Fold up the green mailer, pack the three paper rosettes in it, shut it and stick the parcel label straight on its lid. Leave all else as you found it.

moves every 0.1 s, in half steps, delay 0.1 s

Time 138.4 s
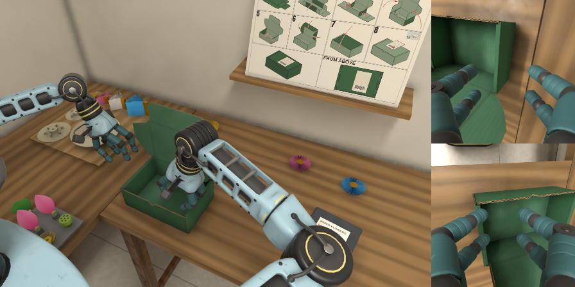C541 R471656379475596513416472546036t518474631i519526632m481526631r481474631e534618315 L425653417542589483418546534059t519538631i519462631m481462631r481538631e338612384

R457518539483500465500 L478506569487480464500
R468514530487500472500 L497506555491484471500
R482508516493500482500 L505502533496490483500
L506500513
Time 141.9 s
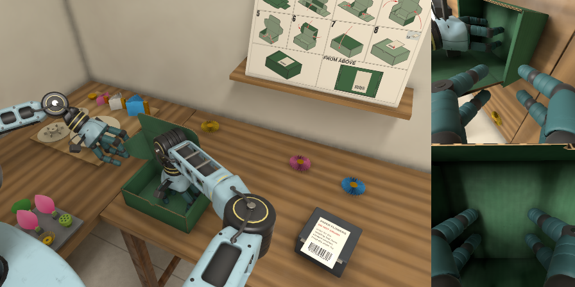C541 R469684396500600500411500547059t519462631i519537631m481537631r481462631e511624333 L428656416573567484435575515034t519525631i519475631m481476631r481526631e329616377

L574500460496492483500m500497501
Ri500502501r500498501 L582498479497490487500m500497501
Rm500504501 L584496499498490491500
L577494516m500496501
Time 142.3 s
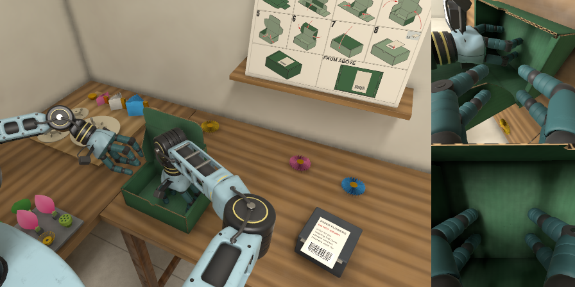C541 R469684396500600500411500546059t519462631i519537631m481537631r481462631e511624333 L439656408579559486442581510034t519525631i519475631m481476631r481526631e330618378

L566496528500496497500
Ri500502501 L551498535
L538500536
L524500525
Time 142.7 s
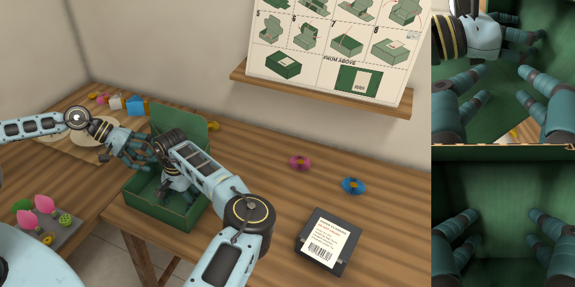C541 R469684396500600500411500546059t519463631i519538631m481537631r481463631e511624333 L450655412581557488443582508034t519525631i519475631m481475631r481526631e338619384

Ri500503501m500505501 L507500508m500497500
Rr500497501 L460500471501502504500
R500522497t500498501m500505500r500497500 L412500441502508509500
R500510494 L374498442503512516500
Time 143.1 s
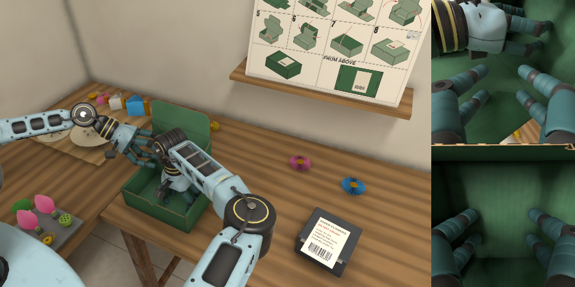C541 R469684396500600500411500546059t519463631i519538631m481537631r481463631e511624333 L452655413581558488443582508034t519525631i519475631m481473631r481526631e340619385

R501496492r500496500 L362496465503516521500
R511494485t501497500 L387496500502516514500m500501500
R526494478m500499500r500501500 L420494524500516506500m500502500
R548494470t500503499i500495499m500496500r500505500 L445496537497516497500
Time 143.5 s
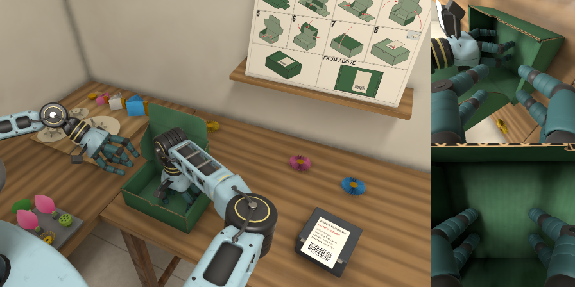C541 R469683395500600499412500547062t519461632i519539632m481541631r481460631e512624332 L431655407574565484437576514034t519525631i519475631m481472631r481526631e325616375

R565496463t499511498i500484497m500485498r500515498 L457498545498514494500m500502500
R576498459t499518497i500473494m500474496r500526495e559492458 L466498540499510493500
R577500458t500516497i500476494m500474494r500524494 L474498531500508494500
R565500463t500505499i500491498m500489498r500510498 L483500517
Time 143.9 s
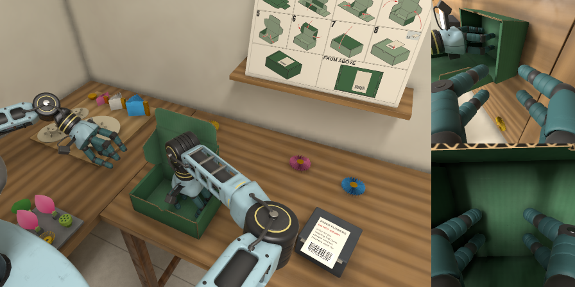C541 R478683390500600500412500547041t518470630i519528630m481530630r481472630e521623326 L422654414575563477440578518034t519525631i519475631m481474631r481526631e325617374

R551500470t500486502i500519503m500517502r500481503 L492500507499502498500
R531500481
hold
Rm500509501r500490501
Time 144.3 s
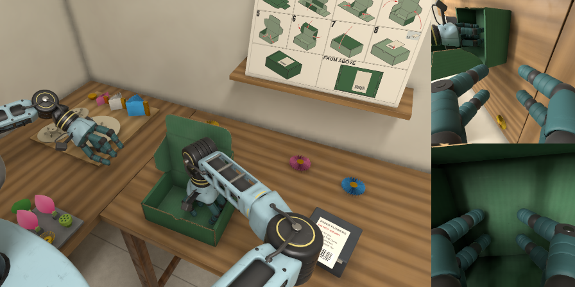C541 R488683385500600500412500547046t518467631i519529630m481529630r481471631e528622320 L420654417575561475442579519034t519525631i519475631m481474631r481526631e326616375

Rr500496500
hold
hold
R486486496500494500500 L500498494517512501500t500511500i500488500m500489500r500511500
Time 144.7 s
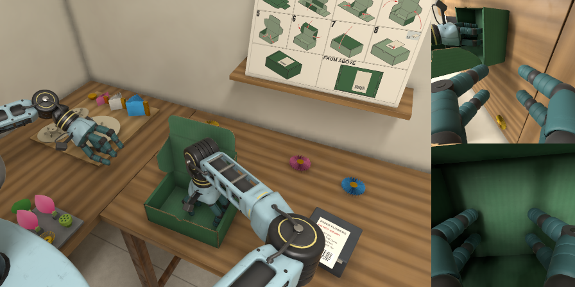C541 R488683385500600500412500547059t518462631i519537631m481538631r481462631e529622320 L420654417575561475442579519034t519525631i519475631m481474631r481526631e326616375

R469468492500488500500 L502498490534526503500t500523500i500476500m500477500r500523500
R458436481 L503496485557546502500t500533500i500466500m500466500r500534500
R456410467 L503496479574560503500t500528499i500470499m500471499r500529499
R467394446 L503496476586570502500i500481499r500519499
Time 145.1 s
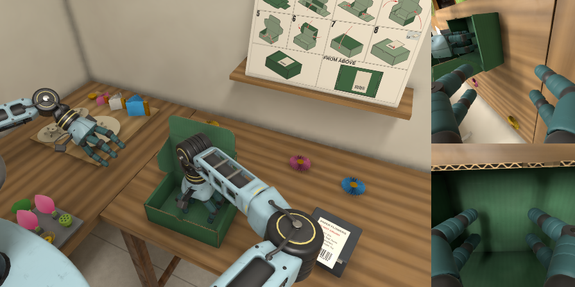C541 R483676383500600500409500542059t518462631i519537631m481538631r481462631e528621321 L420654416571567477447572545084t519551632i519451632m481451633r481549632e326616375

R486396428 L505494475590574504500
R512412413502500506500 L505494475587580507500
R540432405506502510500 L506494476582584509500m500498500
R573454406510504518500 L506494476577588513500
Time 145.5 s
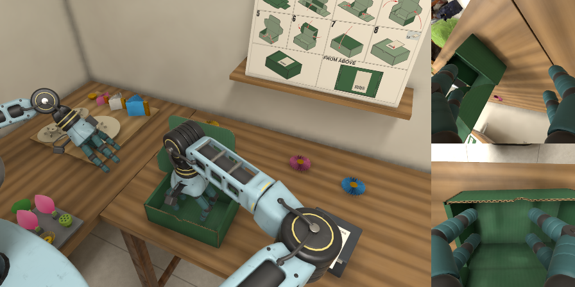C541 R481660372499600502409498542059t518462631i519538631m481538631r481462631e532614317 L420654412560578485477535591109t519563631i519437631m481438631r481563631e325615374

R596472410514506525500 L506494476575588514500
R612484415515506530500 L505496475572590517500e516488515
R614490424517506533500 L505496475569594520500
R608494445520508536500 L503496476564596522500
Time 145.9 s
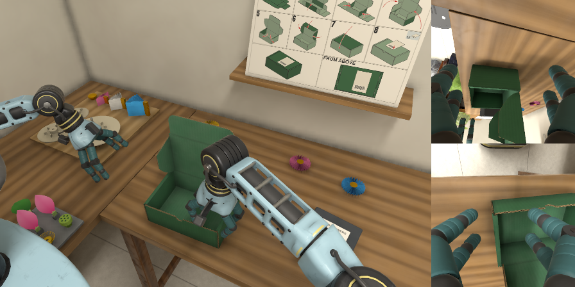C541 R496655358485598511412482544059t518462631i519538631m481538631r481462631e545614293 L421654408548588494526492596109t519563631i519437631m481437631r481563631e327614376

R599496468521508537500 L503496476559598526500
R592498487523508539500 L503496479556600528500
R585500501524508540500 L503496476554600530500
R571502513524510543500 L503496476549602532500
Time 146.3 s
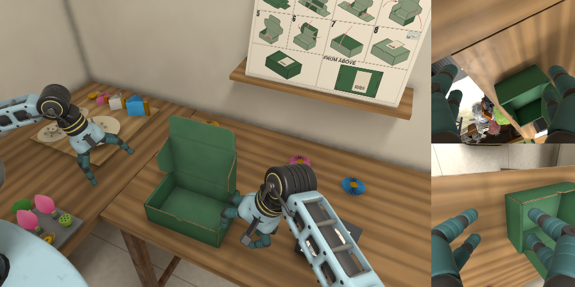C541 R512654353464590523421457543059t518462631i519538631m481538631r481462631e548615267 L421653405533594503576472559109t519563631i519437631m481437631r481563631e331613379

R554502523525510542500 L503496476543604535500
R527502540524510543500 L505496478535606538500e545484528
R503504556522508541500 L503498479534602540500
R490504556519506534500 L502498480529588533500
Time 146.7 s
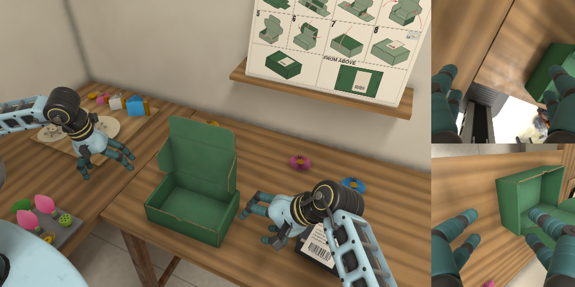C541 R520654357445574537437433540059t518462631i519538631m481538631r481461631e547616260 L422653401518598511598482497109t519563631i519437631m481437631r481563631e336612383

R487504546515506527500 L501498483522568526500
R489502528509504516500 L499498490514542517500
R493500511505502509500
hold
